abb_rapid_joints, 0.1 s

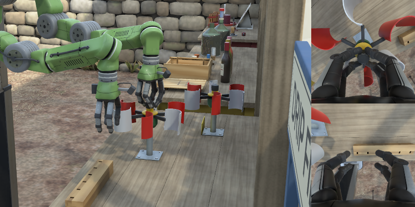R joints 6 -28 82 51 131 133 -145, 463 -236 190, 0 0 -100, 2 -100 0, 60, tips 18 -38 147, 18 38 147, -18 38 147, -18 -38 147. L joints -23 12 60 30 135 128 -145, 551 -3 204, -1 0 -100, -54 -84 0, 4, tips 19 10 145, 18 -10 145, -18 -9 145, -18 10 145. Torso joints 828. Base. Camera 929 -1780 718, -19 94 -27, 98 20 1
T_ROB_R: MoveAbsJ [5.6,-28.2,82.3,51.2,131.0,132.8,-145.5], vmax, fine, tool0;
T_ROB_R: g_MoveTo 59.5;
T_ROB_R: Set_thumb [18.4,-37.9,146.7];
T_ROB_R: Set_index [18.4,37.6,146.8];
T_ROB_R: Set_middle [-18.4,37.8,146.8];
T_ROB_R: Set_ring [-18.4,-37.9,146.7];
T_ROB_L: MoveAbsJ [-23.1,11.9,59.5,30.1,134.7,127.6,-144.9], vmax, fine, tool0;
T_ROB_L: g_MoveTo 4.3;
T_ROB_L: Set_thumb [19.1,10.3,144.8];
T_ROB_L: Set_index [18.4,-10.0,145.0];
T_ROB_L: Set_middle [-18.4,-9.1,144.8];
T_ROB_L: Set_ring [-18.4,10.2,145.3];
Set_torso [828.4];
Set_base [0.0,0.0,0.0];

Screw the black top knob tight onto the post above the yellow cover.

T_ROB_R: g_MoveTo 60.1;
T_ROB_R: Set_thumb [18.4,-38.1,146.7];
T_ROB_R: Set_index [18.4,38.5,146.7];
T_ROB_R: Set_middle [-18.4,37.5,146.7];
T_ROB_R: Set_ring [-18.4,-38.3,146.7];
T_ROB_L: MoveAbsJ [-23.1,12.4,58.0,31.9,134.0,128.8,-135.2], vmax, fine, tool0;
T_ROB_L: g_MoveTo 25.0;
T_ROB_L: Set_thumb [18.1,21.3,146.8];
T_ROB_L: Set_index [18.4,-21.0,147.0];
T_ROB_L: Set_middle [-18.4,-21.1,146.8];
T_ROB_L: Set_ring [-18.4,21.2,147.3];
Set_base [-0.1,-0.2,0.0];
